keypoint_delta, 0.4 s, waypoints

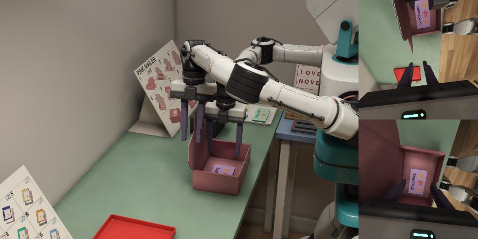R 141 868 1527, -1 100 0, 96 1 -29, 84. L 29 733 1368, -5 98 -20, 96 -2 -29, 33. Base. Camera 969, 0 44 90, 100 1 0

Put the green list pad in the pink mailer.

R554493629507501500498499501 L500500500500500500500500500 B500500500
